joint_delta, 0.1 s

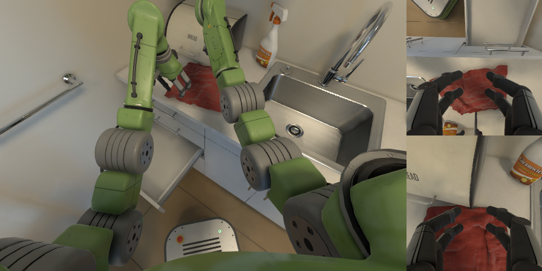R joints -6 57 27 34 126 108 -93, 801 -208 1045, 49 -28 -83, -50 -86 0, 44, tips 19 -30 147, 18 30 147, -18 30 147, -18 -30 147. L joints -18 26 75 24 67 -147 -54, 605 -1 1039, 17 -17 -97, 71 71 0, 42, tips 18 29 147, 18 -29 147, -18 -29 146, -18 29 147. Torso joints 634. Camera 104 -13 1467, 53 -9 -84, -17 -98 0

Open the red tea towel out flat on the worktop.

R500501499499501500500499t500500500i500500500m500500500r500499500 L502510481504479517512487t500492497i500512497m500511497r500489497
